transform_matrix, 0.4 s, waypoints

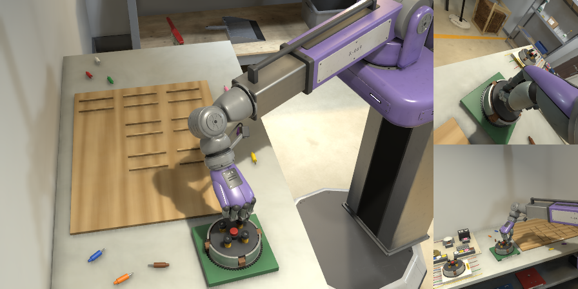R 617 249 945, 0 0 -100, -10 100 0, 0, tips 22 50 118, 24 58 122, 4 35 112, -8 28 65, -17 31 56. Base. Camera 997 916 1847, -32 -67 -67, -90 43 0
matrix: -0.995 -0.099 -0.004 0.617 -0.099 0.995 0.000 0.249 0.004 0.000 -1.000 0.945; gripper: 0.000; thumb: 0.022 0.050 0.118; index: 0.024 0.058 0.122; middle: 0.004 0.035 0.112; ring: -0.008 0.028 0.065; little: -0.017 0.031 0.056
base: 0.000 0.000 0.000

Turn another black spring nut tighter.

matrix: -0.996 -0.092 -0.002 0.621 -0.092 0.996 0.000 0.252 0.002 0.001 -1.000 0.944; gripper: 0.034; thumb: 0.014 0.021 0.122; index: 0.024 0.073 0.124; middle: 0.006 0.072 0.123; ring: -0.009 0.030 0.074; little: -0.018 0.032 0.070
